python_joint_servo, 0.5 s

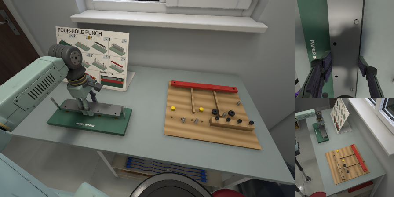R joints -115 100 82 104 78 95 83, 456 429 54, 0 0 -100, 96 28 0, 57. Torso joints 555. Base. Camera 228 35 505, 62 30 -73, 43 -90 0
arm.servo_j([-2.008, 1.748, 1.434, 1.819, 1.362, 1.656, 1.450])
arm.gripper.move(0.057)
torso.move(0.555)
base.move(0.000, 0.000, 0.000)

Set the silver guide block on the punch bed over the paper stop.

arm.servo_j([-2.010, 1.742, 1.440, 1.825, 1.368, 1.650, 1.448])
arm.gripper.move(0.046)
